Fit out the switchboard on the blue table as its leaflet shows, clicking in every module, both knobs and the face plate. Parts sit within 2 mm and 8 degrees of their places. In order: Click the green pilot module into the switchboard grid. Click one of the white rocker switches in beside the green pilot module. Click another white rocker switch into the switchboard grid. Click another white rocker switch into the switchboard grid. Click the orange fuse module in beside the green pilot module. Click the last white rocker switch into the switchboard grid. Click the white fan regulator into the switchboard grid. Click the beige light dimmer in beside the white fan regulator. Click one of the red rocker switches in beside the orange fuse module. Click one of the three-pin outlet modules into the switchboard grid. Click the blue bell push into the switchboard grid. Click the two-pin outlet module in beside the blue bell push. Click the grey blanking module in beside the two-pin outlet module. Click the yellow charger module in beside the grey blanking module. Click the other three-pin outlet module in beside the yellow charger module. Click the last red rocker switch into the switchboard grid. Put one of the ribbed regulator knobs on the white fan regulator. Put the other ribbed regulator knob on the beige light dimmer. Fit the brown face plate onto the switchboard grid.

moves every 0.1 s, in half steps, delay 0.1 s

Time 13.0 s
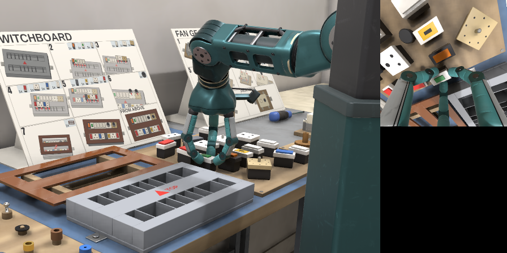C513 R512578506500600500484500401023t500480652i516509651m482510652e561512448

Rt500510496i489494495m513492494
R500498500t500507497i492496497m510494495
R500486500
R500470500t500508497
R499450498
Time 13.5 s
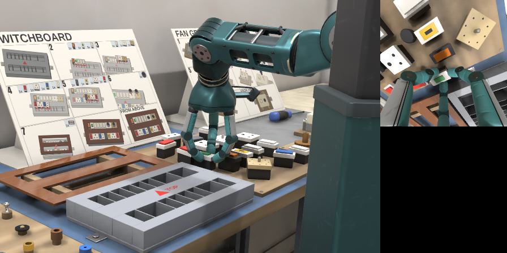C513 R512575506500600500484500401023t500480652i516509651m483510652e561512447

R497438495
R490442483
R476456465t500509496i490494495m512492494
R460476439t500511495i489493494m513491493
R446492420500498500500t500512494i487492493m515490492
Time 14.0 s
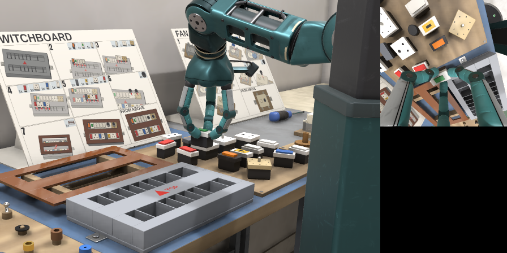C513 R507563499499600501484501401022t500480652i516509651m483510652e561512447

R434500405m515490492
R428500397498496501500i488493494m515490492
R427500393m515490492
R427502391
R426502391
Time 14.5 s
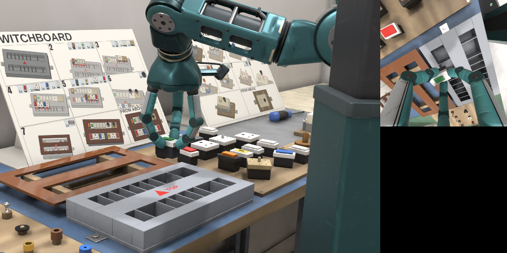C513 R490563473499600501487501401022t500480651i515509651m483510652e553512448

R427502393497502499500m515490492
R434512403497504499500m515490492
R442522417498506501500m515490492
R458522440498506501500m515490492
R476514463m515490492
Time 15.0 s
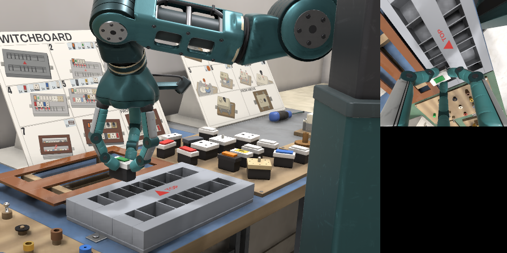C513 R475566451500600501484501401022t500480651i515509651m483510652e539509444

R490508483m515490492
Rt500507497i493496497m510492495
R500500500m510492495
Rt500508497m510492495
Rm510492495
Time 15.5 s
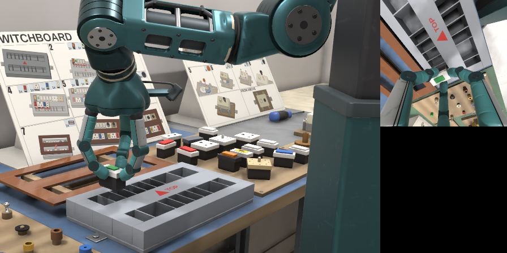C513 R473567448499600501483500401023t500480652i516509651m483510652e535508442

Rm510492495
Rm510492495
Rm510492495
Rm510492495
Rm510492495
Rm510492495
R502506499501500502500m510491495
R502512499504502503500m510491495
R502516499504502503500m510491495
